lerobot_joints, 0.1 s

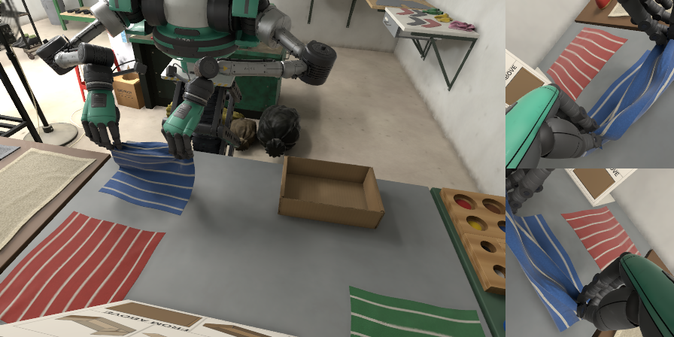R joints 64 38 -58 111 44 -78 39, 526 -62 907, 0 -1 -100, 93 38 0, 0, tips 16 37 126, 22 52 126, 4 52 126, -13 47 121, -28 49 109. L joints 75 53 -71 115 53 -66 42, 521 115 906, 1 0 -100, -93 37 -1, 0, tips 15 -40 126, 21 -52 126, 3 -51 126, -13 -47 121, -28 -49 109. Torso joints 229. Base. Camera 1071 385 1357, -76 -10 -65, -17 98 5
{"right_j1.pos": 63.7, "right_j2.pos": 38.0, "right_j3.pos": -58.5, "right_j4.pos": 111.0, "right_j5.pos": 43.6, "right_j6.pos": -78.2, "right_j7.pos": 38.8, "right_grip.pos": 0, "right_thumb_x.pos": 15.6, "right_thumb_y.pos": 37.5, "right_thumb_z.pos": 125.7, "right_index_x.pos": 22.3, "right_index_y.pos": 52.4, "right_index_z.pos": 126.3, "right_middle_x.pos": 4.0, "right_middle_y.pos": 52.2, "right_middle_z.pos": 126.1, "right_ring_x.pos": -12.7, "right_ring_y.pos": 46.6, "right_ring_z.pos": 121.5, "right_little_x.pos": -27.7, "right_little_y.pos": 49.1, "right_little_z.pos": 109.2, "left_j1.pos": 74.6, "left_j2.pos": 52.6, "left_j3.pos": -71.3, "left_j4.pos": 115.1, "left_j5.pos": 53.1, "left_j6.pos": -66.2, "left_j7.pos": 41.6, "left_grip.pos": 0, "left_thumb_x.pos": 14.8, "left_thumb_y.pos": -40.1, "left_thumb_z.pos": 125.8, "left_index_x.pos": 21.1, "left_index_y.pos": -52.0, "left_index_z.pos": 126.1, "left_middle_x.pos": 3.3, "left_middle_y.pos": -51.1, "left_middle_z.pos": 125.7, "left_ring_x.pos": -13.0, "left_ring_y.pos": -46.8, "left_ring_z.pos": 121.2, "left_little_x.pos": -27.6, "left_little_y.pos": -49.0, "left_little_z.pos": 109.4, "t1.pos": 229.3, "forward.pos": 0.0, "left.pos": 0.0, "turn_left.pos": 0.0}

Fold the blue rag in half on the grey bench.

{"right_j1.pos": 65.5, "right_j2.pos": 38.3, "right_j3.pos": -57.1, "right_j4.pos": 113.5, "right_j5.pos": 45.8, "right_j6.pos": -81.3, "right_j7.pos": 39.1, "right_grip.pos": 0, "right_thumb_x.pos": 16.2, "right_thumb_y.pos": 57.9, "right_thumb_z.pos": 118.2, "right_index_x.pos": 20.3, "right_index_y.pos": 40.6, "right_index_z.pos": 121.6, "right_middle_x.pos": 3.8, "right_middle_y.pos": 47.0, "right_middle_z.pos": 123.9, "right_ring_x.pos": -12.7, "right_ring_y.pos": 47.4, "right_ring_z.pos": 121.4, "right_little_x.pos": -27.8, "right_little_y.pos": 49.8, "right_little_z.pos": 109.2, "left_j1.pos": 77.5, "left_j2.pos": 54.1, "left_j3.pos": -70.9, "left_j4.pos": 117.6, "left_j5.pos": 56.0, "left_j6.pos": -68.3, "left_j7.pos": 42.1, "left_grip.pos": 0, "left_thumb_x.pos": 16.4, "left_thumb_y.pos": -59.6, "left_thumb_z.pos": 119.0, "left_index_x.pos": 19.9, "left_index_y.pos": -40.2, "left_index_z.pos": 122.2, "left_middle_x.pos": 4.1, "left_middle_y.pos": -45.7, "left_middle_z.pos": 123.0, "left_ring_x.pos": -13.0, "left_ring_y.pos": -46.7, "left_ring_z.pos": 121.2, "left_little_x.pos": -27.7, "left_little_y.pos": -49.2, "left_little_z.pos": 109.4, "t1.pos": 228.6, "forward.pos": 0.0, "left.pos": -0.1, "turn_left.pos": 0.0}
